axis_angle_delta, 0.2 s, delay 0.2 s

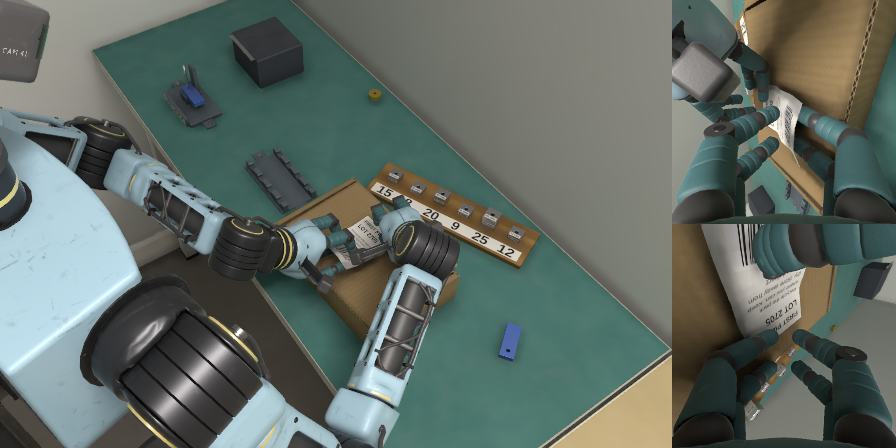R 536 -109 888, 46 58 -67, 24 65 72, 12, tips 19 -13 130, 19 16 131, -19 15 131, -19 -15 131. L 440 -79 899, 76 -15 -64, -63 12 -77, 14, tips 18 18 131, 19 -12 130, -19 -13 130, -19 15 131. Base. Camera -49 -508 1777, 47 42 -78, 66 -75 -1

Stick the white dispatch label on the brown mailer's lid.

right position: 0.8 -0.2 -1.0; rotation: -0.87 -0.50 0.00 0.6; gripper: 4.2; thumb: -0.1 -3.0 0.4; index: 0.0 0.0 0.0; middle: 0.0 0.0 0.1; ring: 0.0 0.0 0.0
left position: -1.7 0.3 0.0; rotation: 0.27 0.96 -0.11 0.2; gripper: 4.0; thumb: 0.0 1.1 0.0; index: 0.0 -1.6 0.0; middle: 0.0 -1.5 0.0; ring: 0.0 1.4 0.0
base: 0.0 0.0 0.0
